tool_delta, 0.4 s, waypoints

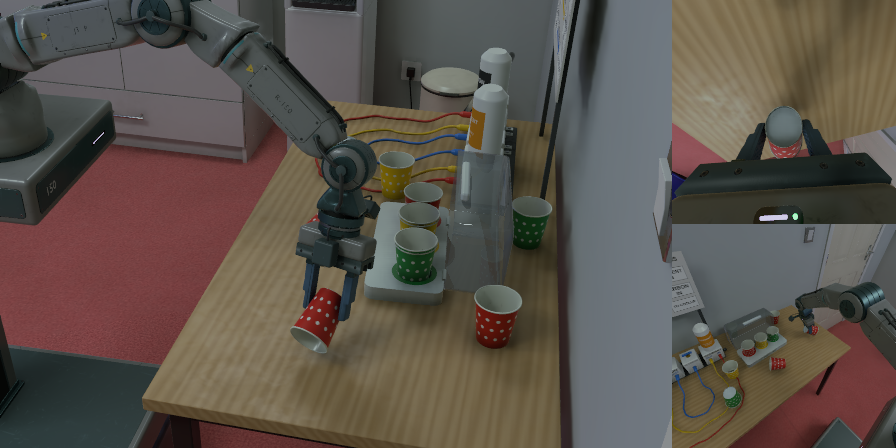R -1 777 1001, -14 95 -27, 88 -1 -48, 51. Base. Camera 856, 1 53 85, 100 -2 0

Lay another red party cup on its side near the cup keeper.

R523483509493470483498 B500500500
